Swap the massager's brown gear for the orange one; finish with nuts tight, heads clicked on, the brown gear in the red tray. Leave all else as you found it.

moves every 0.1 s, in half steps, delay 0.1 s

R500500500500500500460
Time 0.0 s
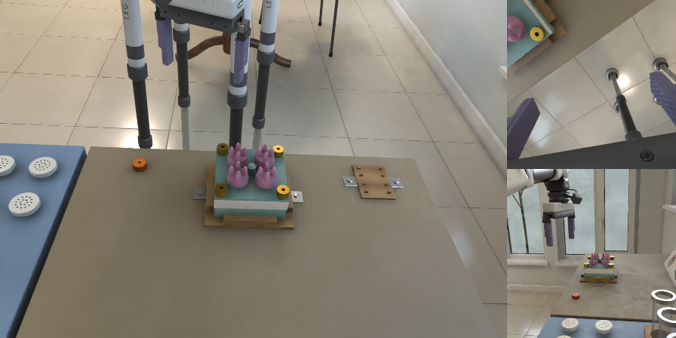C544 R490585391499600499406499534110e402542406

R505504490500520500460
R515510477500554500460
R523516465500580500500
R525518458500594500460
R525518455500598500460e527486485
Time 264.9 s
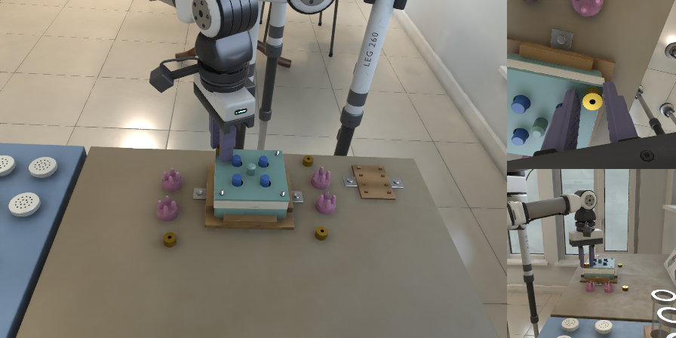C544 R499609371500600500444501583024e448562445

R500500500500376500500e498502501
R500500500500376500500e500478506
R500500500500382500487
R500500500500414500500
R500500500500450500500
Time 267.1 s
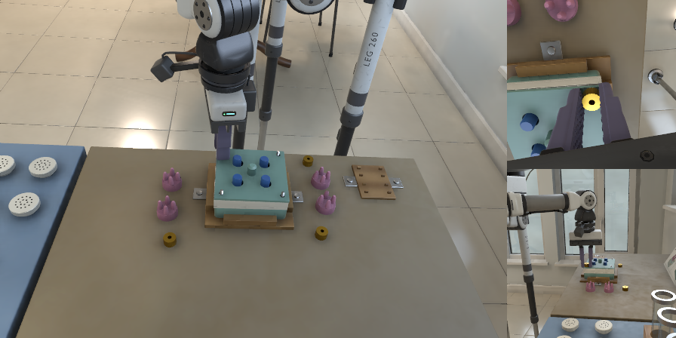C544 R499609371500600500493500600017e449552446

R500500497500614500500
R499500496500614500500
R499500496500614500500
R499500496500614500500e507474502
R499500496500614500500
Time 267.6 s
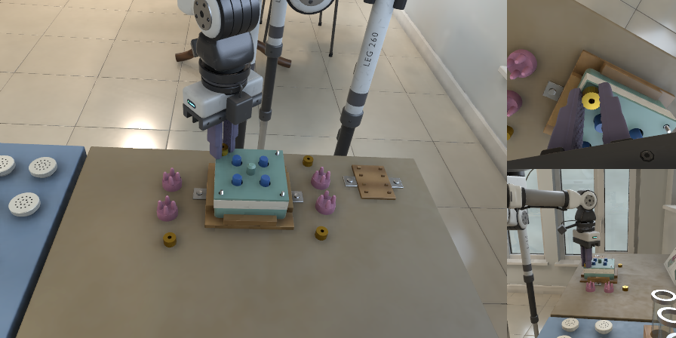C544 R499609371500600501581500559016e451544447

R499500496500614500500
R500500497500614500500e503494497
R500500497500616500500e499504498
R500500497500616500500e502500496
R499500496500614500500e497508500
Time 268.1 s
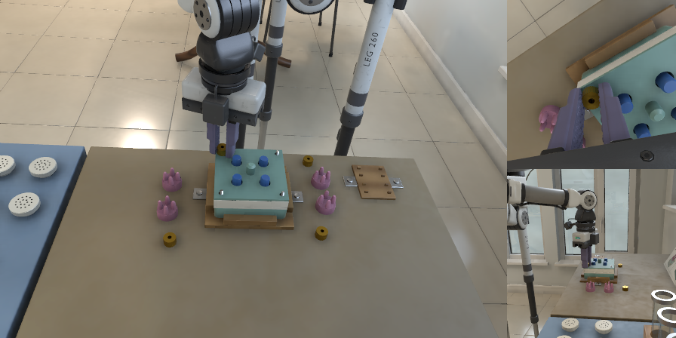C544 R499609371500600501592500462016e452540448

R499500496500608500500
R499500496500584500500
R500500500500470500500
hold
hold
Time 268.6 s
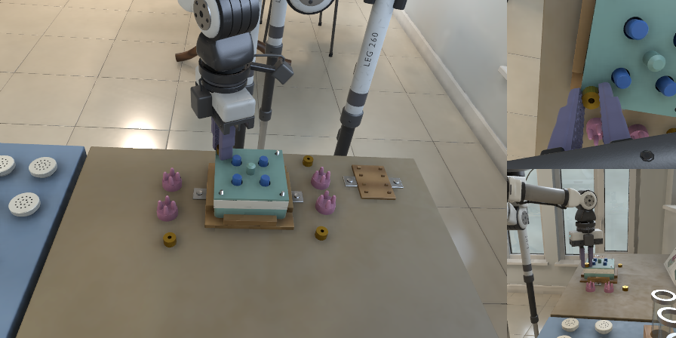C544 R499609371500600501554501416016e452540448

hold
hold
R500500500500500500510
R500500500500500500509
hold
hold
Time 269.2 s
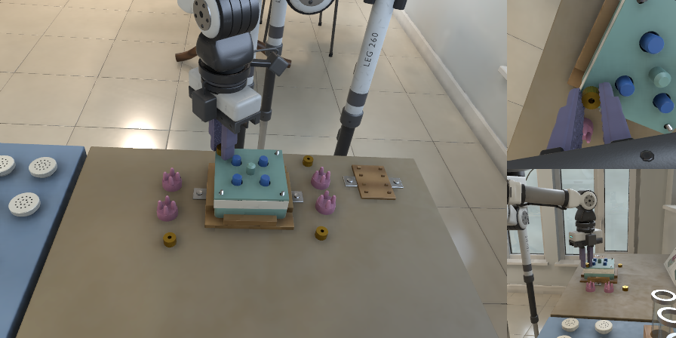C544 R499609371500600501565501424024e451541447

hold
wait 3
R500486500
R500472497500496500500
R494464484500474500503
R486468468500450500500
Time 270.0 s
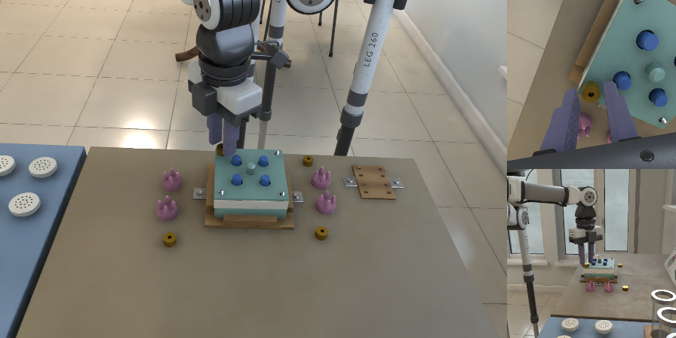C544 R499606371500600501567501426025e452540448

R474480448499426498500
R466492432497408500500
R464500423498400501500
R465502422498400501500
R464502423500400500500
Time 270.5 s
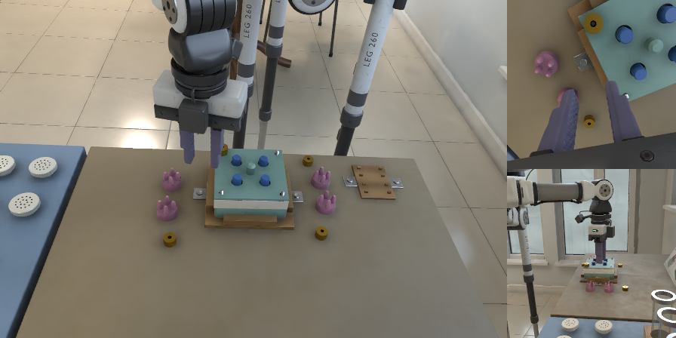C544 R492602355500600501600500491028e452545438

R463504426497400500500
R469512432497400500500
R475522443497400500500
R481540459498400501500
R485552473498404501500
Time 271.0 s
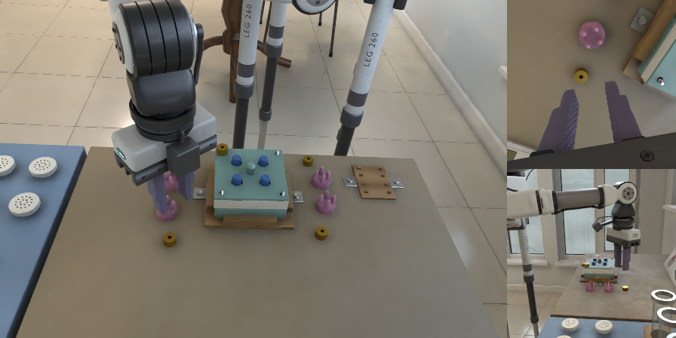C544 R484605338501600501570499572028e454553424

R494552487498424501500
R499540496497446500500
R500522500500470500500
R498508501500490500500
hold
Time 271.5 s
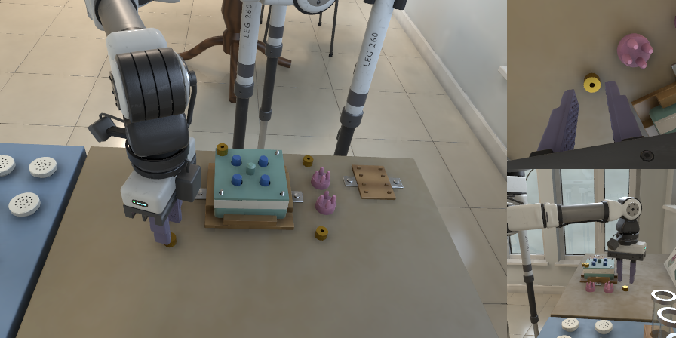C544 R482615335500600501525499597028e455560422

R500500500
R500502500
R500516500
R498532501
R497536503
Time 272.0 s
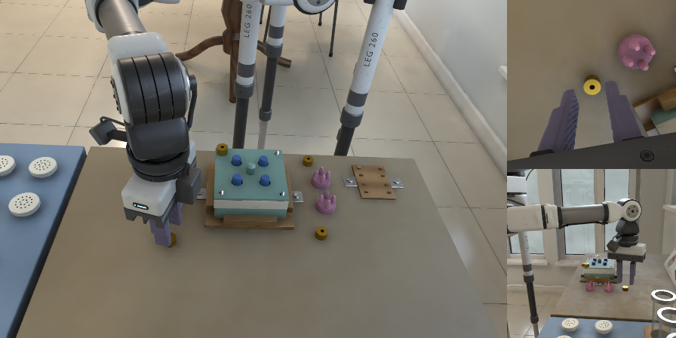C544 R482617336500600500526500597028e454561422

R497532503
R498518501
hold
R500500500
R500500500500500500483
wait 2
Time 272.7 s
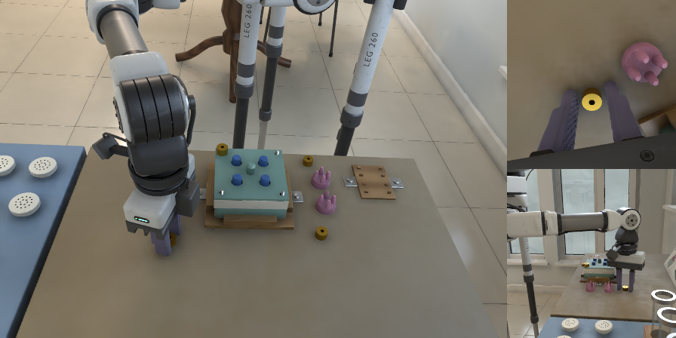C544 R482623336500600500526500597028e454564422

hold
hold
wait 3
R500490500
R500478500500494500500
R500458500500460500500
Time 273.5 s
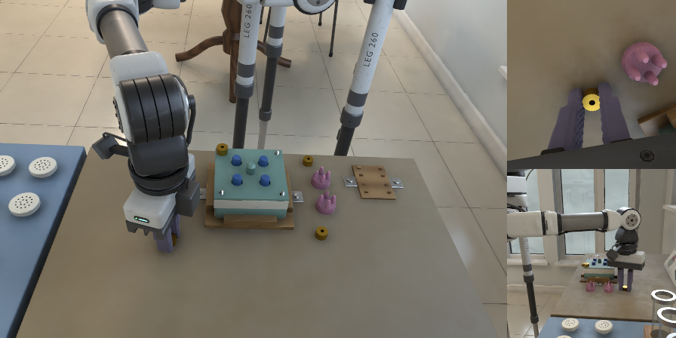C544 R482622336500600500526500597016e454564422

R501444502500424500500
R504436502498404501500
R507438505497400500500
R515446511500398500500
R523456517500398500500
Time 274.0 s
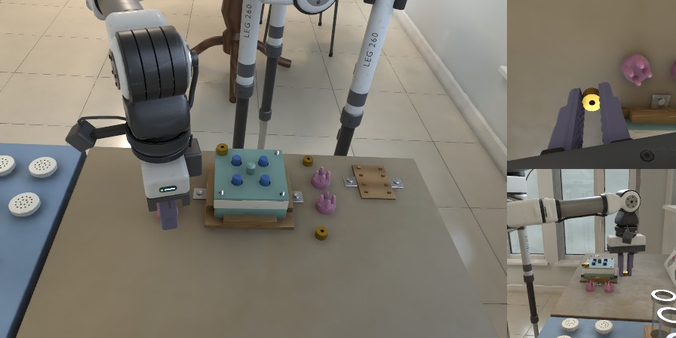C544 R483608336500600500464500593016e454558422

R536468524500398500500
R546478532500400500500
R552484537500400500500
R552488537500402500500
R543490532500416500500
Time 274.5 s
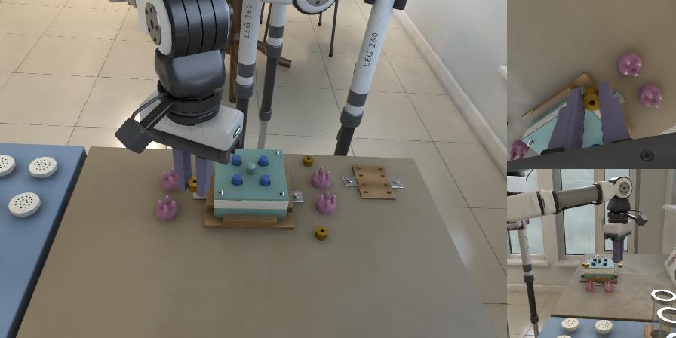C544 R492600343499600500404500529016e454556424

R532492525500436500500
R519496513502464499500
R507498505502486499500
hold
hold
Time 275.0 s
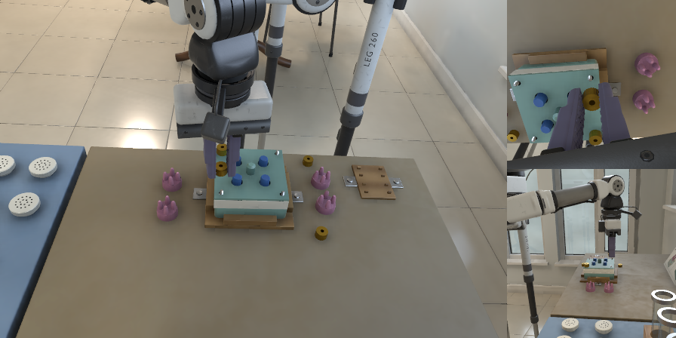C544 R499599349500600500402500481016e454557425

R502518499
R503536497
R503542497
R502536499
R502528499
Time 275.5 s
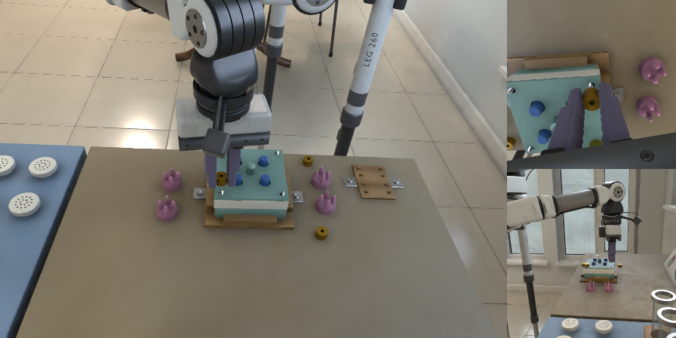C544 R500604348500600500402500481016e453560425

R500520500
R500510500
R500504500
hold
hold
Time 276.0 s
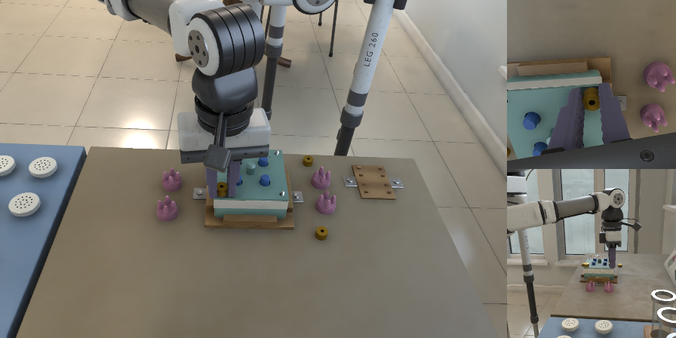C544 R500608348500600500402500481016e453562425

R500502500500550500500e500502500
R500502500500598500500
R500502500500622500500
R500502500500624500500
R500502500502624499500
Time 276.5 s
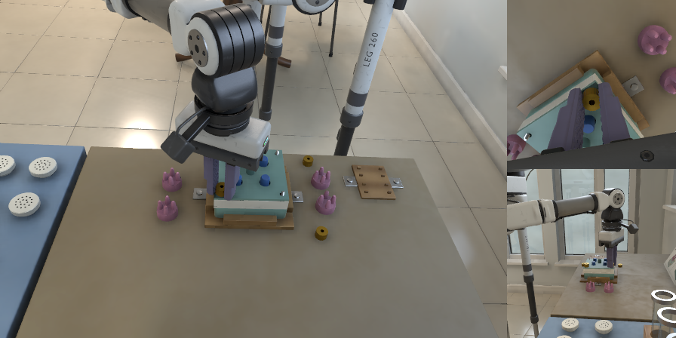C544 R500608348499600500411500545016e453561425

R502502499502624499500
R502502499502624499500e503488497
R503502497500624500500
R503502497500624500500
R503502497500624500500
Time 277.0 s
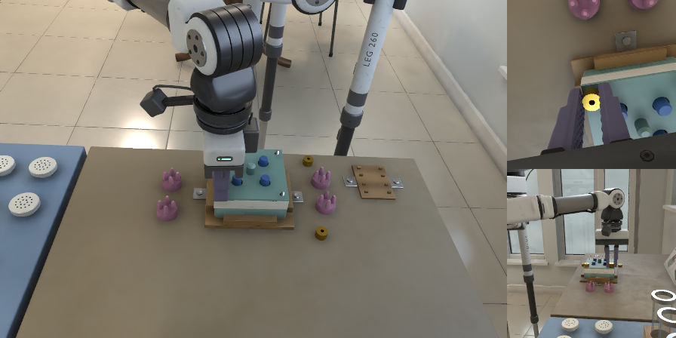C544 R499609349499600500501500600016e453557426

R505502496500624500500
R503502495499624498500e503486500
R503502495499624498500
R503502495499624498500
R503500495499624498500
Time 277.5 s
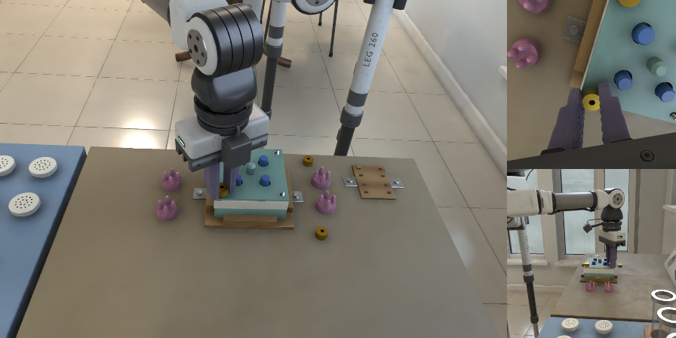C544 R500609349500600501590500544016e454552426

R502500493499624498500
R502500493499624498500
R500500494500624500500e506478500
R500500494499624498500
R500500494499624498500
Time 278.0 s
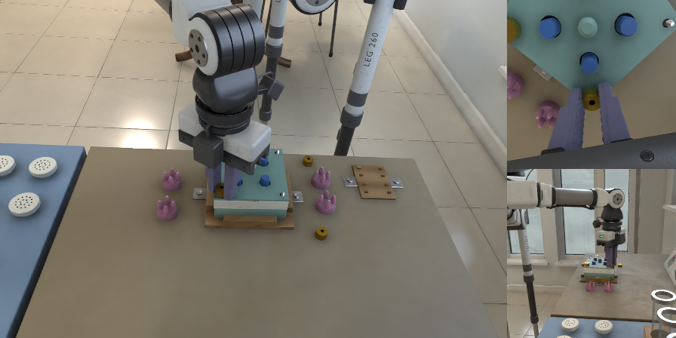C544 R500609349500600501579501439016e455545427

R499500493500624500500
R498500494500624500500e507480499
R499500496498624501500e498502501
R499500496498618501510
R499500496500586500508
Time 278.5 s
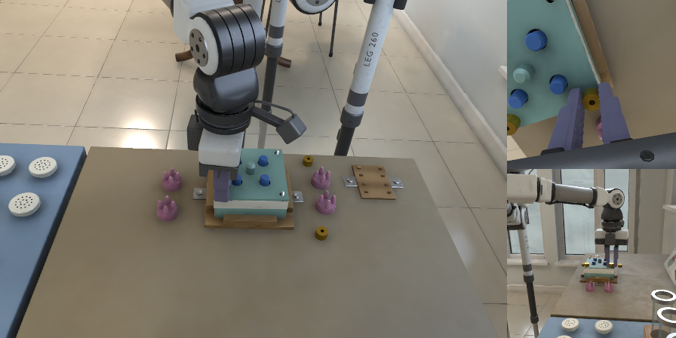C544 R500609349500600500481500402016e457540427

R499500496500550500500
R497500497499522498500
R499500498
hold
hold
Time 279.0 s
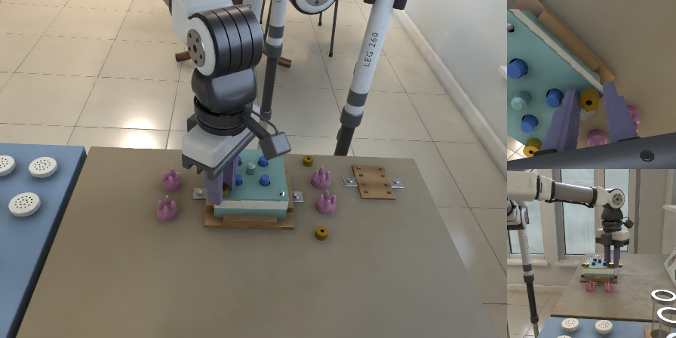C544 R500609348500600500450500413024e457538428

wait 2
R500500500500450500500
R500500500500402500500e489532499
R500500500498378501500
R500500500498378501500
R500500500498376501500
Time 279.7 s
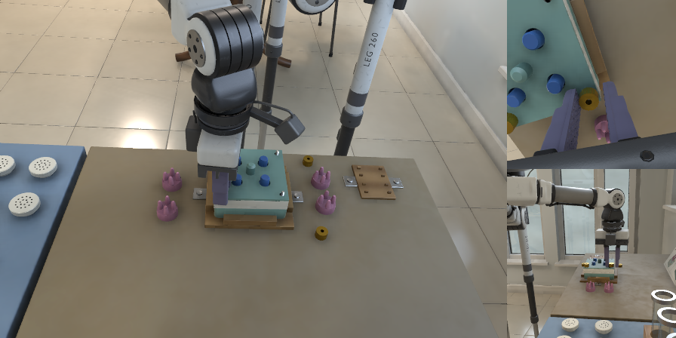C544 R500609348500600500503500400024e456543427

R500500500500376500500
R500500500500376500500
R500502500500376500500
R500500500497376500500
R500500500497376500500
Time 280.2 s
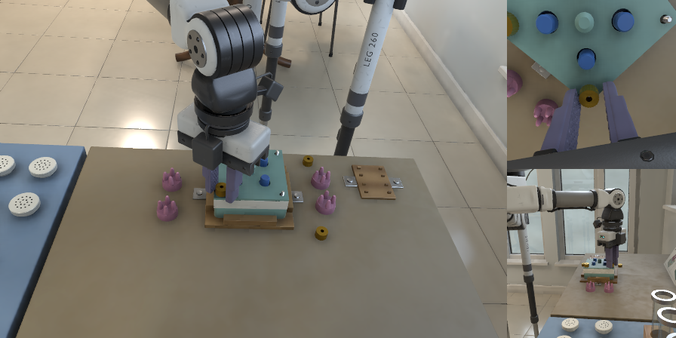C544 R500609348500600500591500458024e454549426

R498500501500378500500
R500502500500376500500
R500500500500376500500
R501500502497376500500
R500500500497376500500
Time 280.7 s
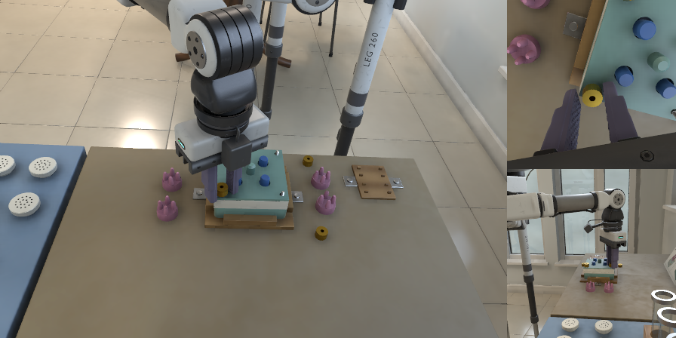C544 R500609348500600501578500563024e454555426

R500500500500376500500e497524497
R500502500500376500500
R500502500500378500500
R498500501498378501500
R500498500497376500500
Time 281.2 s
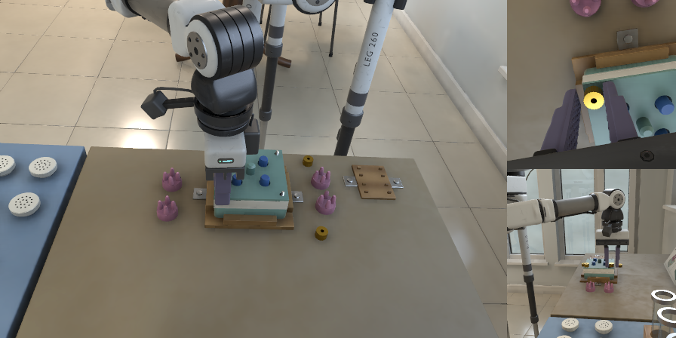C544 R500609348500600500490500599024e453560425

R500500500499376498500
R500502500500376500500
R500500500498376501500
R500500500498382501487
R500500500500414500500
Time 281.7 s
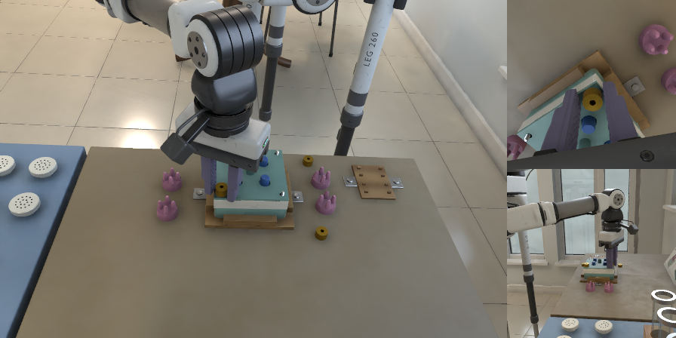C544 R500609348500600500403500525024e453563425

R500500500500450500500
R500500500500478500500
hold
hold
hold
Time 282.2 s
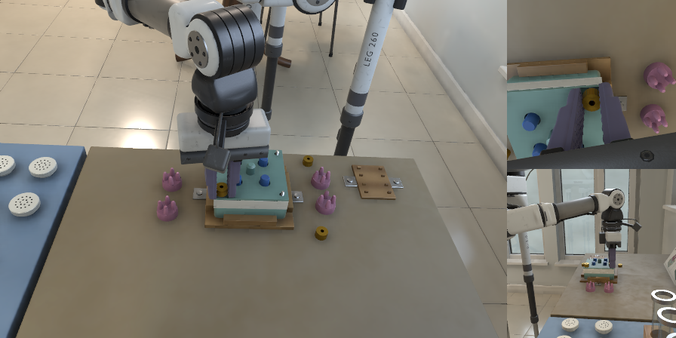C544 R500609348500600500402500481017e453564425

hold
R500500500500550500500
R500500500500600500500e502494499
R500500500502622499500
R500500500502622499500
R500500500503624500500
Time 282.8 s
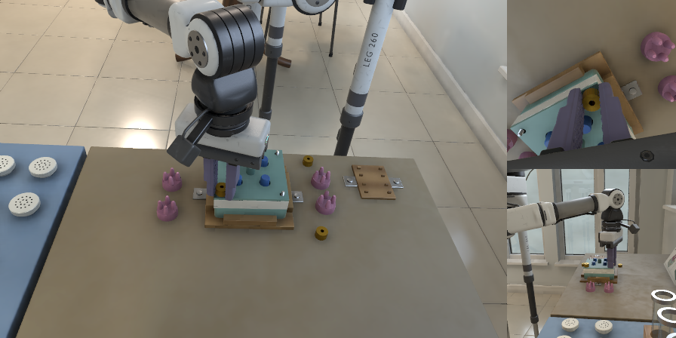C544 R500609348500600500407500536017e453563425

R502500499501624502500e500492500
R502500499500624500500
R503500497500624500500
R503500497500624500500
R503500497500624500500
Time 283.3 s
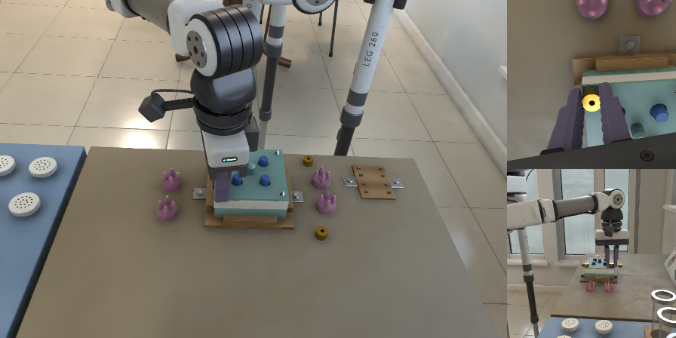C544 R499609349499600501491499600017e453560425

R502500496499624498500
R502500496499624498500
R502500496500624500500
R502500496500624500500
R502500496500624500500e503486500
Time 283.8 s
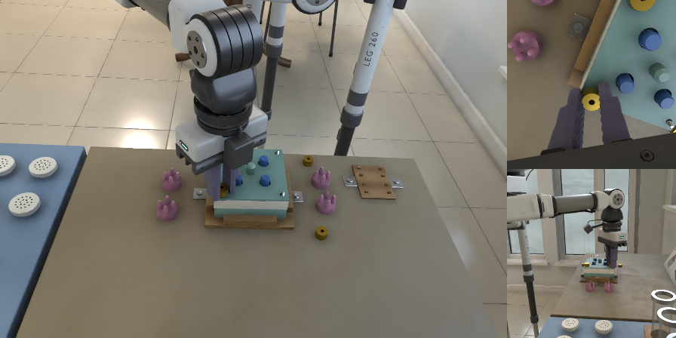C544 R500609349500600501585500553016e453555426

R502500496499624498500
R500500494499622498500
R500500494500624500500
R500500494500624500500
R500500494500624500500
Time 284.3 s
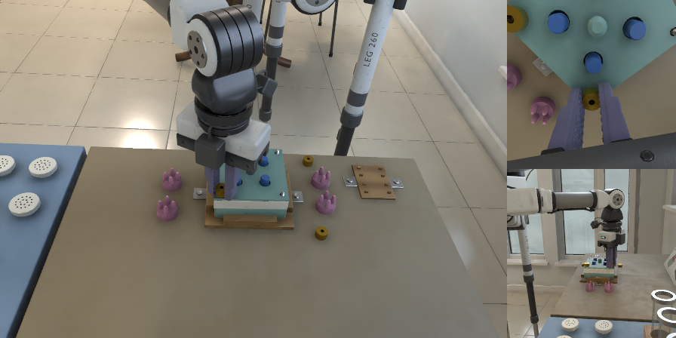C544 R500609349500600501585500448016e454550427

R499500496500624500500e504478505
R499498496500624500500
R499498496498624501500
R499498496498618501510
R499498496500586500508
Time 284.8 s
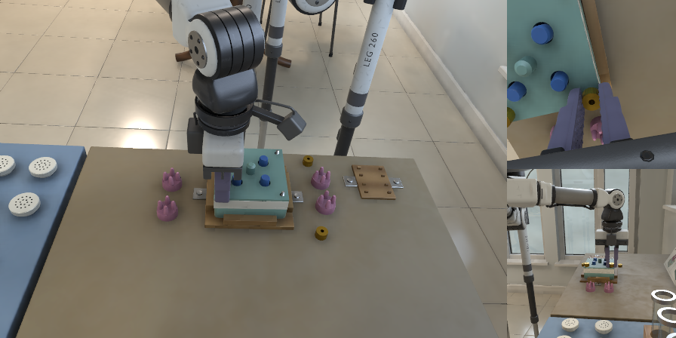C544 R500609349500600500491500400016e456542427

R499498496500550500500
R500498497499522498500
R500500500
R500500500500500500500
hold
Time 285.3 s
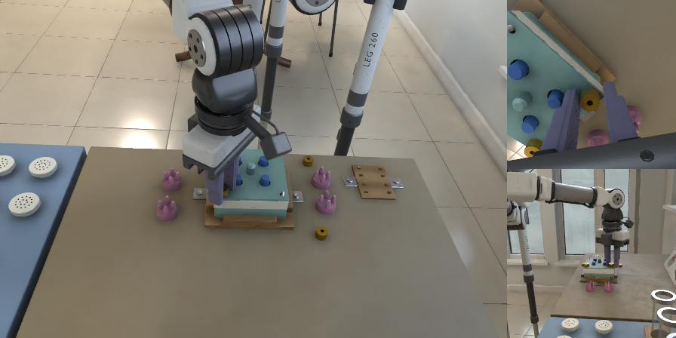C544 R500609348500600500449500414024e457539428

hold
hold
R498500501500450500500
R500500500498400501500e489532499
R500502500498378501500
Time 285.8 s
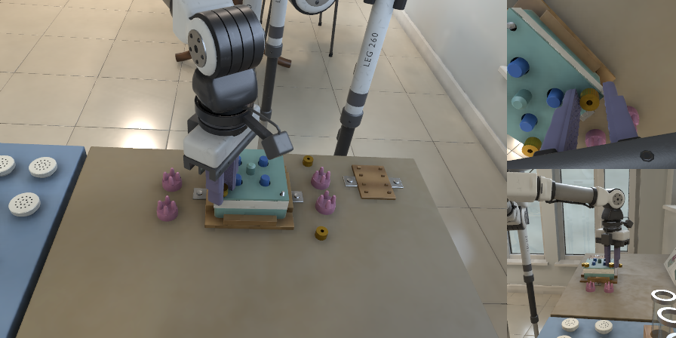C544 R500609348500600500461500408024e457539427

R500502500500378500500
R500500500500376500500
R500500500499376498500
R500500500497376500500
R500500500498376501500
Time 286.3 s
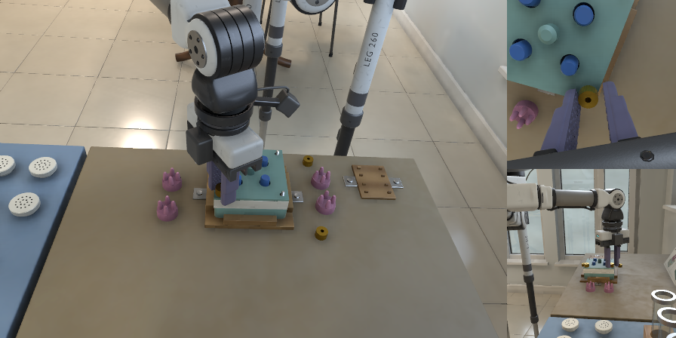C544 R500609348500600500564500423024e455548427

R500500500498376501500
R500500500500376500500
R498500501500376500500
R500500500499376498500
R500502500499376498500
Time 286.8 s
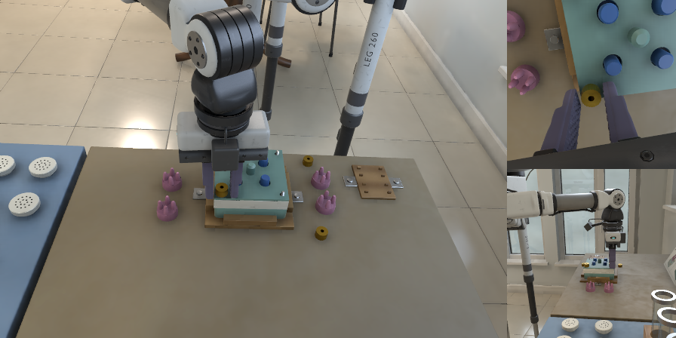C544 R500609348500600500597500523024e454553426

R500502500498376501500
R500500500498376501500e497526497
R500500500500376500500
R500500500500376500500
R500500500499376498500
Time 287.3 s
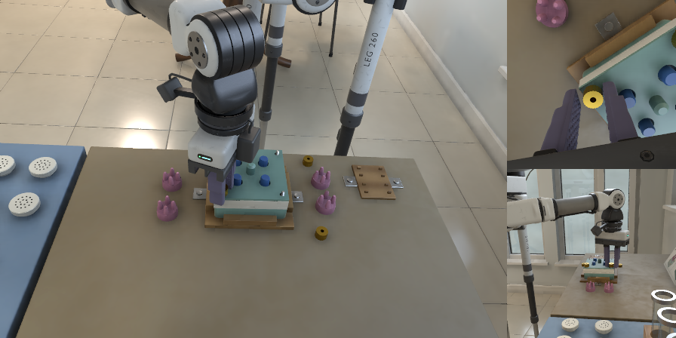C544 R500609348500600500523500597024e453559425

R500500500499376498500
R500500500498378501500
R500500500498378501500
R500500500500376500500
R500500500500376500500
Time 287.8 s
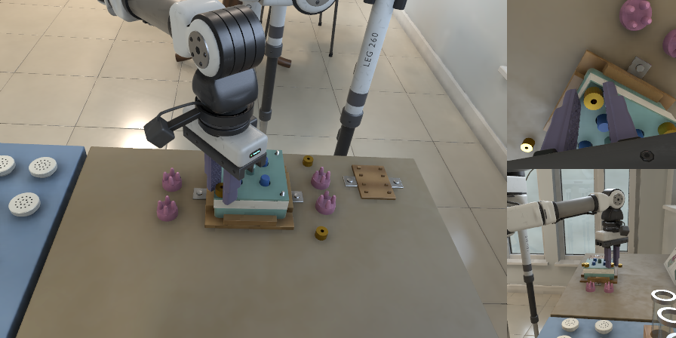C544 R500609348500600500423500564024e453563425

R500500500499382498487
R500500500499414498500
R498500501500450500500
R500500500498478501500
hold
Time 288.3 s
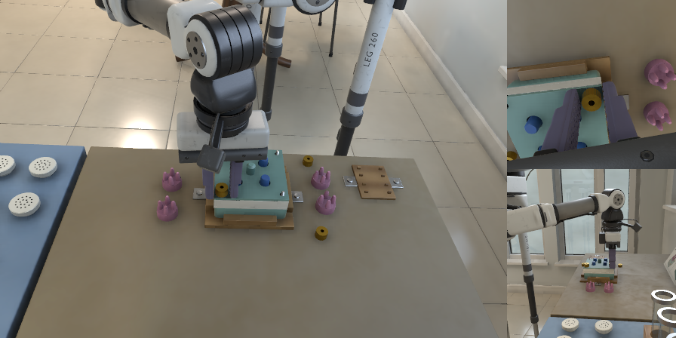C544 R500609348500600500401500484018e453565425

R500500500500500500500
hold
hold
hold
R500500500500550500500
R500500500501598502500
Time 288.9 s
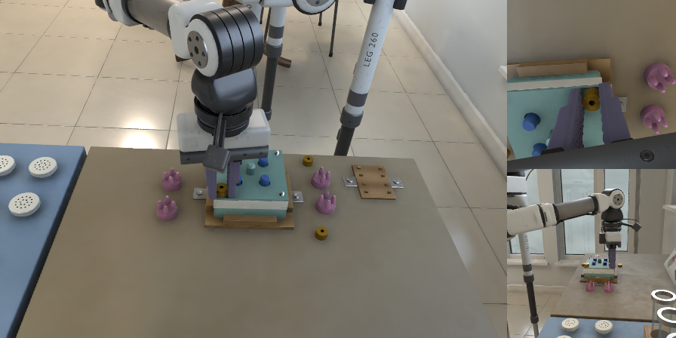C544 R500609348500600500402500481017e453565425

R500500500503622500500e500494500
R500500500502622499500
R500500500500624500500
R502500499500624500500
R502500499500624500500
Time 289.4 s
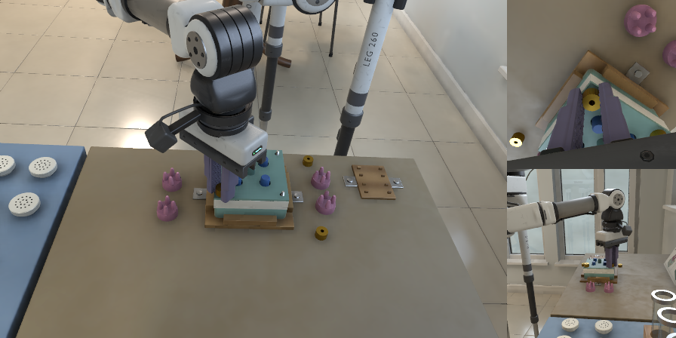C544 R500609348500600500431500572017e453562425

R503500497502624499500
R503500497502624499500
R503500497500624500500e500490503
R503500497500624500500
R502500496500624500500
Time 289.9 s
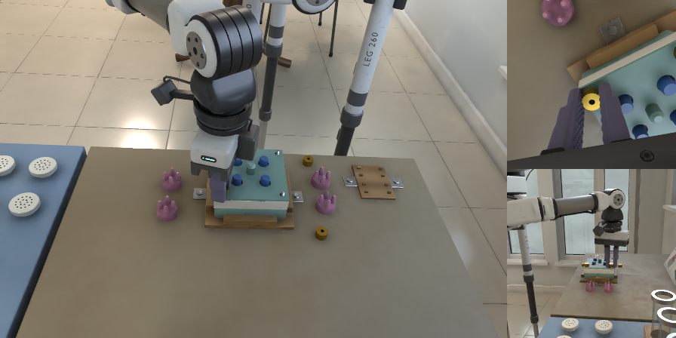C544 R500609349500600501534499594016e453558426

R502500496500624500500
R502500496500624500500
R502500496500624500500
R500500494499624498500e501486504
R500500494497624500500
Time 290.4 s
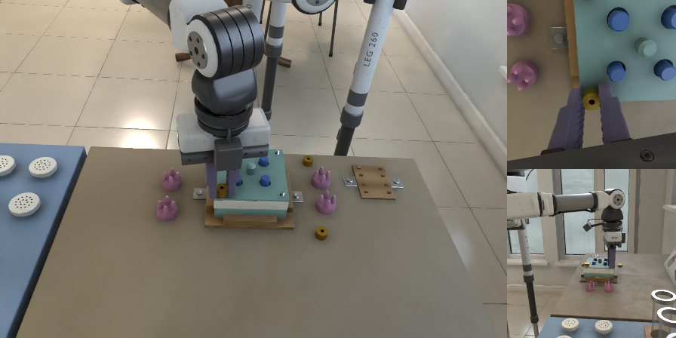C544 R500609349500600501599500512016e454553426

R500500494498624501500
R500500494500624500500
R500500494499624498500
R499500496499624498500e504480505
R499500496500624500500
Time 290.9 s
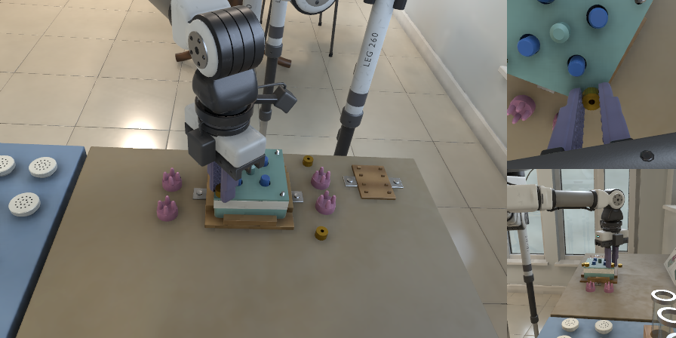C544 R500609349500600501555501416016e455547427

R499500496500624500500
R499500496500618500510
R499500496500586500508
R499500496500550500500
R499500498500522500500
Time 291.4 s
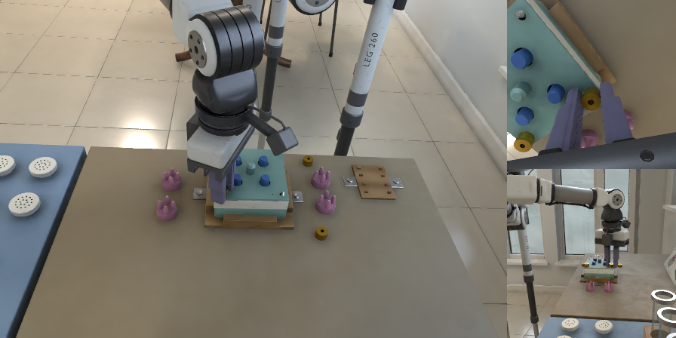C544 R500609348500600500459500409026e457540427

hold
hold
hold
hold
hold
R501500502500450500500e493520498
